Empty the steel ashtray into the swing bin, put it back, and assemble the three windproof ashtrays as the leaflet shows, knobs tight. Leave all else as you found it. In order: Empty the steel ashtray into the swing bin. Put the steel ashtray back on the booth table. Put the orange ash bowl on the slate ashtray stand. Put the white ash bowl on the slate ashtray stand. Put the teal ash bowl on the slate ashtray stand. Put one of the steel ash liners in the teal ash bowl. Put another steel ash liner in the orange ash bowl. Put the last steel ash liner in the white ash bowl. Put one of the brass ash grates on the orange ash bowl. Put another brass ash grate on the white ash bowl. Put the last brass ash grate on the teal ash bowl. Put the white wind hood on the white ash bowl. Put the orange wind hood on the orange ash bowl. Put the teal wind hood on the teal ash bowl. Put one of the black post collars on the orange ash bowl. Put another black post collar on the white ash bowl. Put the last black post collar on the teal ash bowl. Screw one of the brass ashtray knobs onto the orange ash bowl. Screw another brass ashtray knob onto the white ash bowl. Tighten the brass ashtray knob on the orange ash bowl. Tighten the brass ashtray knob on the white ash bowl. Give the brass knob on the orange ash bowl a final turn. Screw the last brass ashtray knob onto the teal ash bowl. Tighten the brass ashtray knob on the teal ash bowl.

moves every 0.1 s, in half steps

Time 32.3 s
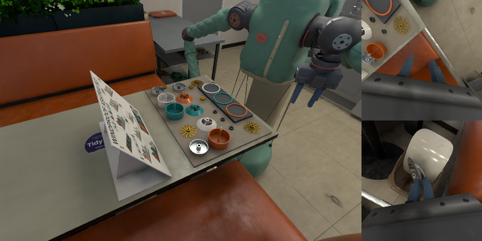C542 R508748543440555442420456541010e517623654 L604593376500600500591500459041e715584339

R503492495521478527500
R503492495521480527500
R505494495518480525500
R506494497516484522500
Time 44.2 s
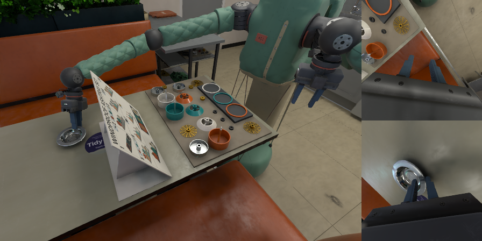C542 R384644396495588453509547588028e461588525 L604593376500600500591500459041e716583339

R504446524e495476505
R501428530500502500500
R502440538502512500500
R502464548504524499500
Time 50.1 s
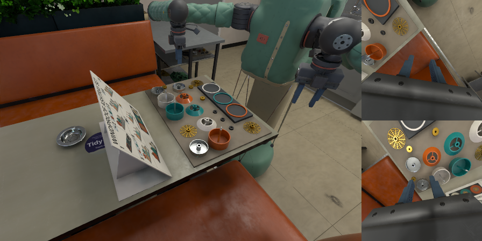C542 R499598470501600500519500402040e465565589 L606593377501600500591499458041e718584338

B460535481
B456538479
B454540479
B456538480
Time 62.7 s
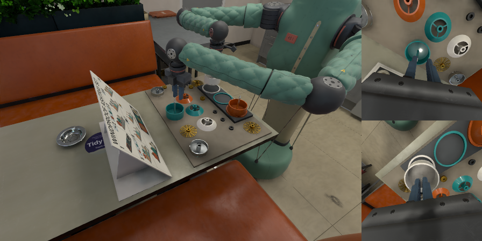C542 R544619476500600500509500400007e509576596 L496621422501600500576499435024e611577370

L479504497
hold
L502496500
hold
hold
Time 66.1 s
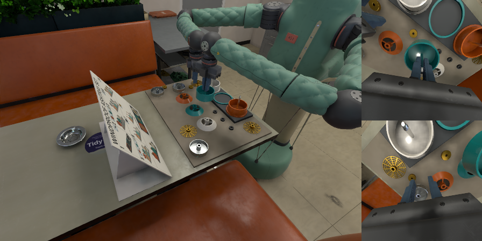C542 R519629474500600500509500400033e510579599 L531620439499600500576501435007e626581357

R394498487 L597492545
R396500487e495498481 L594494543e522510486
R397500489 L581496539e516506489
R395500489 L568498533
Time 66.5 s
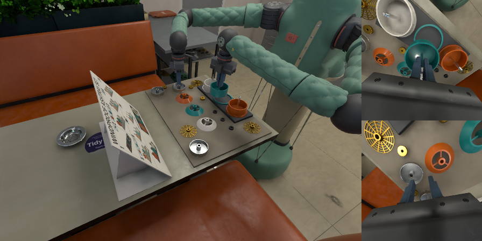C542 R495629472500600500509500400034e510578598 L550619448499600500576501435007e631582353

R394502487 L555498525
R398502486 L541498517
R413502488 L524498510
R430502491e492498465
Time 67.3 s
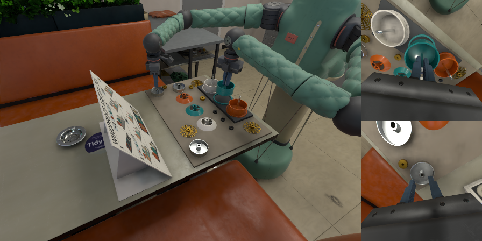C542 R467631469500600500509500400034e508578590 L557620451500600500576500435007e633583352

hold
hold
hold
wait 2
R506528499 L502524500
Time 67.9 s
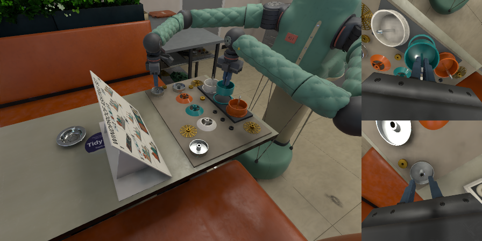C542 R467631469500600500509500400034e508578589 L557620451500600500576500435007e633583352

R506554499 L502550502
R504560499 L504554501500500498500
R502538500 L502538500
R504520499 L504524499
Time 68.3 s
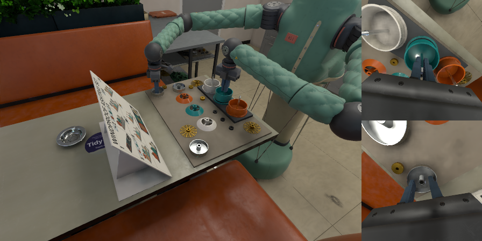C542 R467642469500600500509500400034e508582589 L557630451501600500576499435007e634589353

R504508501500500500500 L504516499
hold
hold
hold
R504496499500500500466
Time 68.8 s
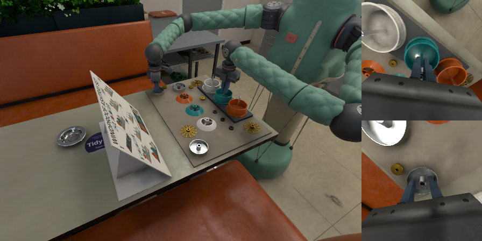C542 R467643469500600500509500400034e508583589 L557632451501600500576500435007e634590353

R504496499
hold
hold
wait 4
L504498501500500500517
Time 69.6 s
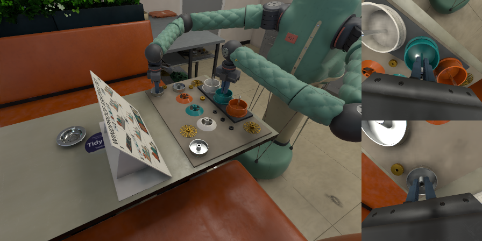C542 R467643469500600500509500400016e508583589 L557632451501600500576500435007e634590353

hold
hold
L502498500
R504486499
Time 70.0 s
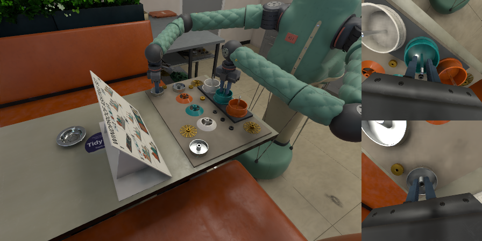C542 R467643469500600500509500400016e508583589 L557632451501600500576499435024e634590353

R506468499
R528454495e496484488 L504488499
R561448488 L504470499
R590448483 L502448500
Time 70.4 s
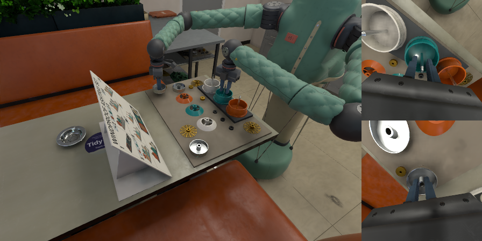C542 R473636468500600500509500400016e508580590 L557630451501600500576499435024e634589353

R605448483 L502430500
R611452482 L495426483
R611458482e494492479 L479438449e514464486
R612460479 L466460416
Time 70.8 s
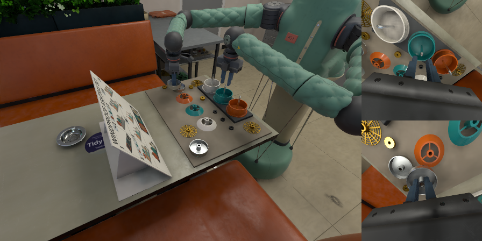C542 R494627464500600500509500400016e508578589 L555616447501600500576499434024e634581351

R614460477 L461486399
R614462477 L458504393500500502510
R612462479 L458512393
R614462481e493494459 L456516394
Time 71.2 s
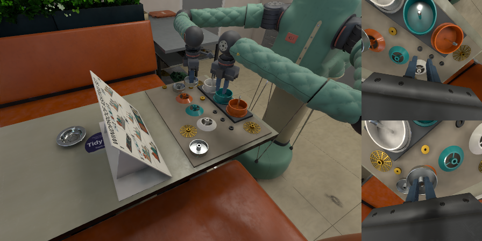C542 R517619459500600500509500400016e507576584 L545616426500600501576500435028e642580346

R614466481e493492448 L458518395
R616468481e493494446 L458520393
R616470481e494496440 L458522395
R607476482e496500440 L459524397
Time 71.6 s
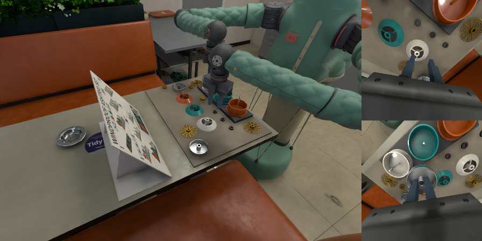C542 R540613455500600500509500400016e505573574 L536621404500600501576500434034e646581344

R590482483e498502439 L459526397
R571490486e498506454 L457524398
R555502491e498508466 L457528398
R536504496 L460524405
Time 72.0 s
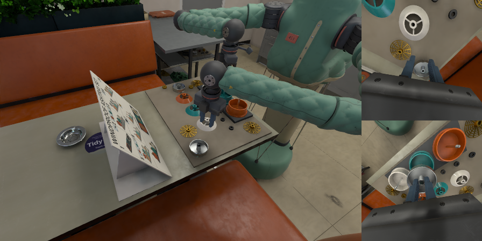C542 R555612451500600500509500400016e505573565 L526626383500600501576500435034e646582344

R516502499 L469522422e478506512
L476514439e476502512
L482510452e478504512
L489508469
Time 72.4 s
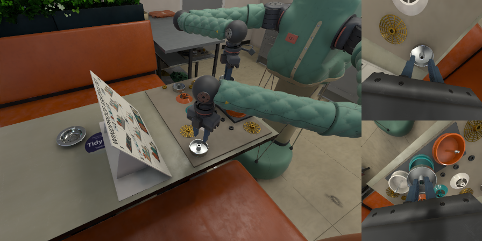C542 R557612451500600500509500400016e505573564 L520630370500600500576500434034e644582345

L494502487
L500498498
hold
hold
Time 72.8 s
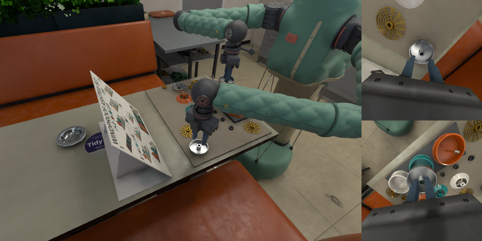C542 R557612451500600500509500400016e505573564 L519631367500600500576500435034e644582345

hold
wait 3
R504512501 L503526504
R504524501 L503554506
R504530501 L505560505500500498500
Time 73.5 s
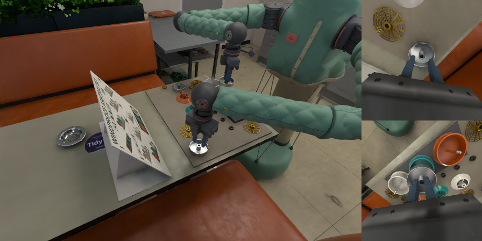C542 R557615451500600500509500400016e505575564 L519637367500600500576500435034e644585346

R502526500 L502538502
R502526502 L502520502
R504524501 L502510502
R504514501
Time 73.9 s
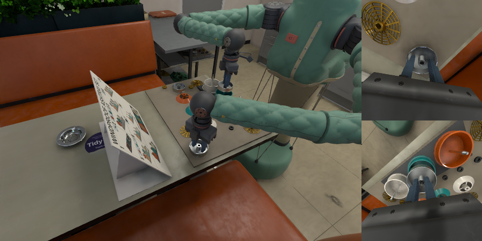C542 R557621451500600500509500400016e505578564 L519643367501600500576499435034e644588346

hold
L502496502
L502496502500500500466
hold
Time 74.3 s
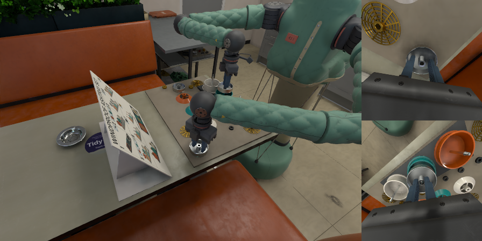C542 R558622451500600500509500400016e505578564 L519643368501600500576499435024e644588346

hold
hold
hold
R502498502
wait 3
R502530500
R502562500
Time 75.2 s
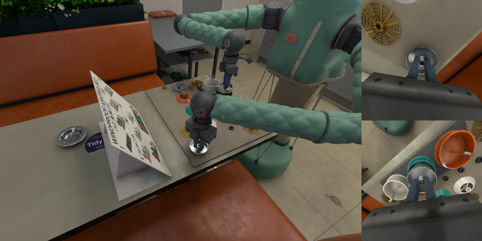C542 R557624451500600500509500400016e505580565 L519643368501600500576499435016e644588346

R502572502
R502556502 L502494502
R502536502 L503478504e489494506
R502520502500500500518 L508460509e494482501
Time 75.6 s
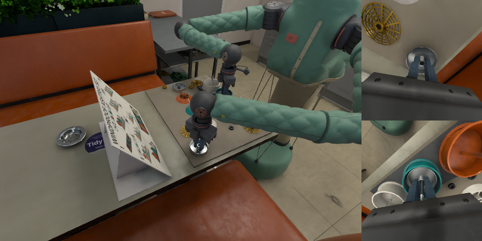C542 R558636451500600500509500400016e506587565 L519642368501600500576499435016e644587346

R502510500e500504498 L527448530
L547446553
L560444571
R502492502 L568446580
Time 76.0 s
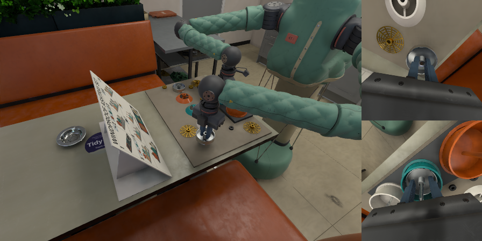C542 R557638451500600500509500400034e506586565 L527632377500600499576499435016e649583343

R502478502 L571450586
R502462502 L571452584e519492491
R502444500 L573454587e517488491
R502428500 L573456585
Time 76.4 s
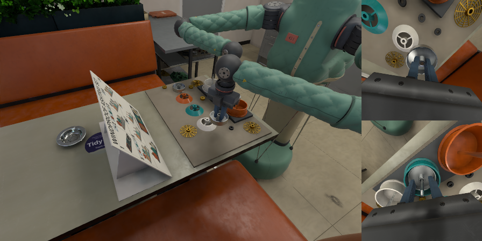C542 R557633451500600500509500400034e506583565 L540623392500600499576499435016e655580339

R496412503 L571462586
R483404509 L571460588
R453432522 L574462589
R423472537 L571466586e498496500
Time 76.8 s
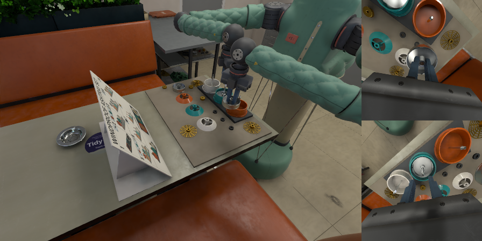C542 R553615453500600500509500400034e505575568 L557615411500600500576500435016e657579338

R404502546 L564474579e496494501
R403514549 L549482563
R406524546e509510569 L538496546
R406526542e510508563 L530504534
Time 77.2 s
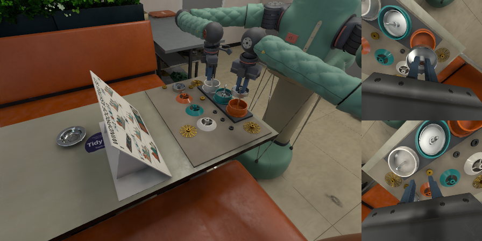C542 R533618463501600500509500400034e507576585 L568612424501600499576499435016e657578338

R408528542e511510557 L519504517
R410528541e511510555
R408532544e512514547
R412532543e511512541
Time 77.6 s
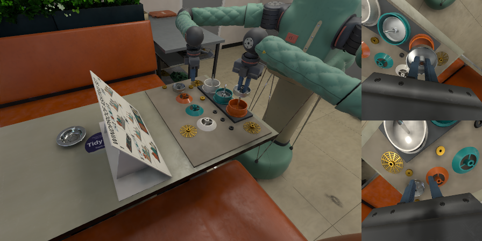C542 R514624472501600500509500400034e510577598 L570613426501600500576499435016e657579338

R425528535e509512527 L502496500
R440522528e505506519
R455516522e504508512
R466510518e503510504
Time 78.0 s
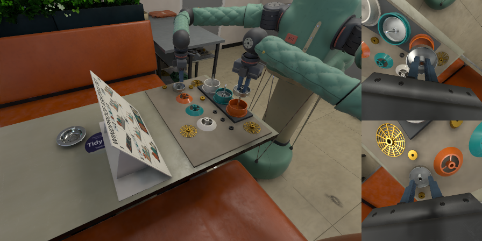C542 R500630479501600500509500400034e512578605 L570613426501600500576499435016e657579338

R481504509e500504500
Re498506490
hold
R504496497
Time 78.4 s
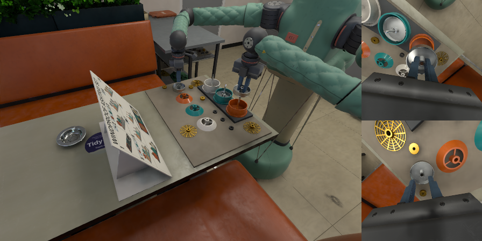C542 R497631480500600500509500400034e513578606 L570612426501600500576499435016e657578338

hold
hold
hold
R506526499 L502510502500498502500
R508552499 L504524501
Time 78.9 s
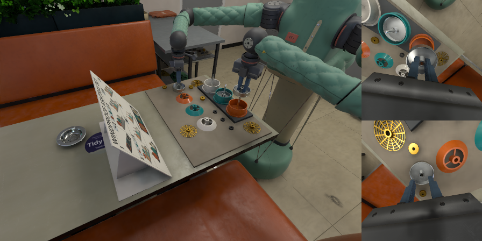C542 R497631480500600500509500400034e513579606 L570613426501600500576499435016e657579338

R506558499 L504530499
R504538499 L502526500
R504520499498500500500 L502526500
R504508499 L504524501
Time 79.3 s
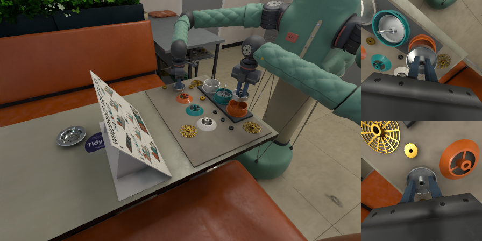C542 R498643480501600500509500400034e513583606 L570620426500600500576500435016e658582339

R502500502 L504514499
hold
hold
R502498500500500500466
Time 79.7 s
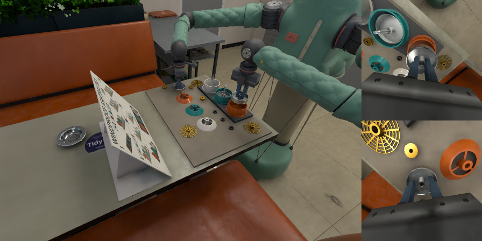C542 R498643480500600500509500400034e513583606 L570622426500600500576500435016e658584339

hold
hold
hold
hold
hold
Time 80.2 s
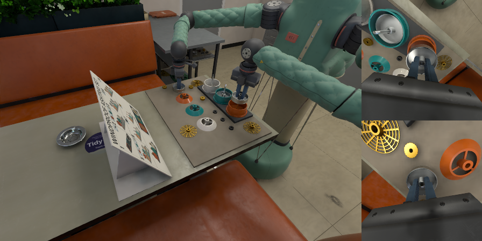C542 R498643480501600500509500400016e513583606 L570622426500600500576500435016e658584339

R504478499 L502532500
R508456499e494486487 L502564500
R526434498e492474491 L504572499
R548420496 L504556499
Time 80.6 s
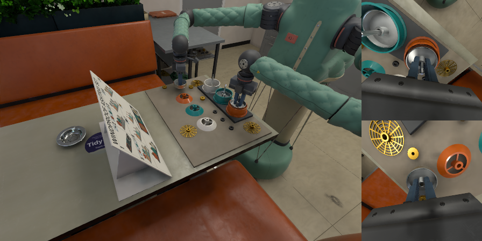C542 R501634480500600500509500400016e513580606 L570634426500600500576500435016e660590339

R570418495 L504534501e501520504
R586426494 L504518501500500500518e498506502
R596434494
R602440493 L502502500
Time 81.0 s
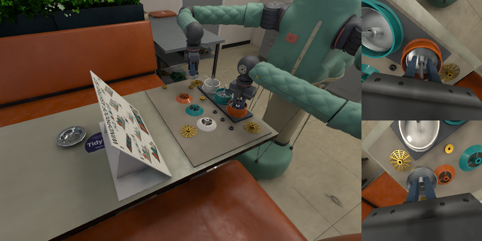C542 R518620478500600499509499400016e512575605 L570638426500600500576500435034e660592339

R602446493
R604454493 L502496500
R590466493 L502480500
R578476495 L502460500
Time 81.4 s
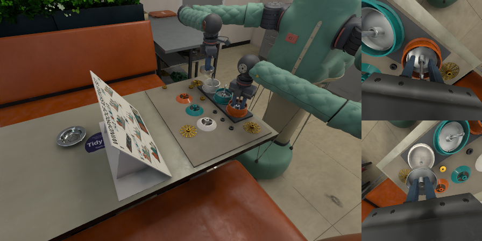C542 R537612477500600500509500400016e510573599 L570636426500600500576500435034e660591339

R558492496 L500438500
R542504497 L498424498
R526506498 L486408490
L470404481
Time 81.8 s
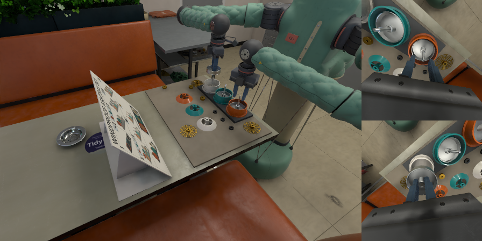C542 R545612476500600500509500400016e509573596 L567620425500600500576500435034e658584339

L446416466e469454507
L426446456
L412476448
L408502444
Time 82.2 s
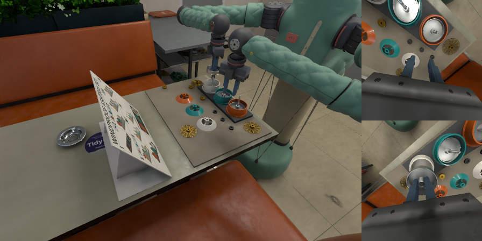C542 R545613476501600500509500400016e509573596 L551610416501600500576500435034e651577341

L406522445
L408534446e455514524
L410544448e454516526
L412548448e454520528
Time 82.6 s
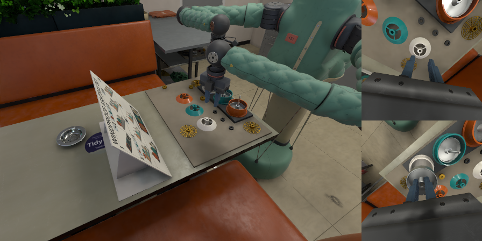C542 R545613476501600500509500400016e509573596 L533617407501600501576500435034e642578346

L417552451e449524533
L419556451e449524535
L430552457
L443542465
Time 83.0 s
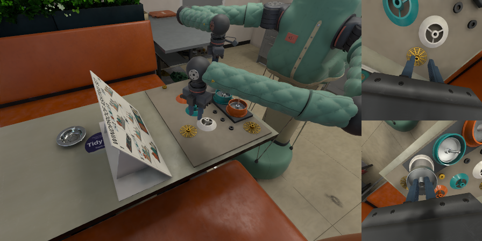C542 R545613476501600500509500400016e509573596 L515629397501600501576499435034e634582351

L459534472
L470526481
L484514490
hold
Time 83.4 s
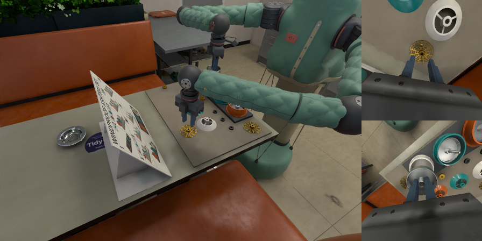C542 R545613476501600500509500400016e509573596 L509634393501600500576500435034e630584355

hold
hold
hold
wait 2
R504510499500500502500 L504528501
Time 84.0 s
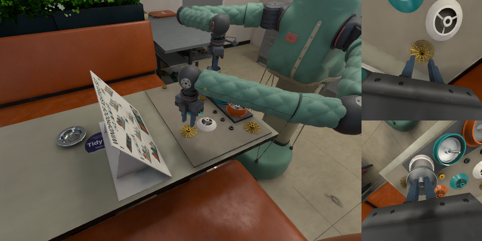C542 R545613476500600500509500400016e509573596 L509634394500600500576500435034e630584355

R504522499 L506554501
R504528499 L506560501e492532511
R504526499 L504538499500502502500e491520510
R504526499 L502520502e491516510
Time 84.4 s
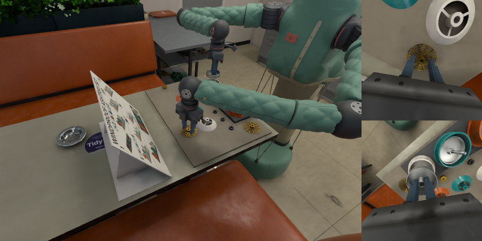C542 R545619476500600500509500400016e509576596 L509645394500600500576500435034e630589355

R502524500 L504508501e489514510
R502514500 Le487508510
hold
hold
